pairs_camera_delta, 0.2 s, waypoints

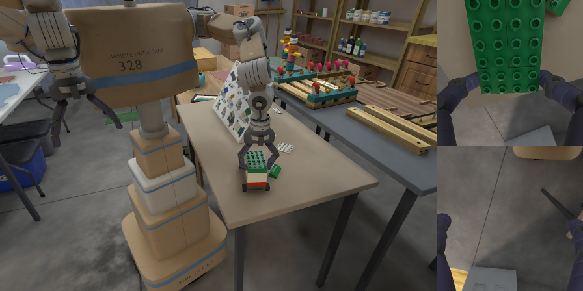R -327 -33 619, 3 84 54, 82 -33 46, 126, tips 0 -74 146, 0 74 147. L 127 68 805, 4 84 54, 100 -4 -1, 57, tips 0 36 145, 0 -37 146. Base. Camera 604, -3 -84 -54

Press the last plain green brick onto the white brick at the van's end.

R: position x=+0 y=+0 z=+0 index index_x=+0 index_y=+0 index_z=+0 | L: position x=+0 y=+0 z=+0 rotation rx=+0.1 ry=+0.0 rz=+0.0 grip=-10 thumb thumb_x=+0 thumb_y=+1 thumb_z=+0 index index_x=+0 index_y=-1 index_z=+0 | base forward=+0 left=+0 turn_left=+0.0
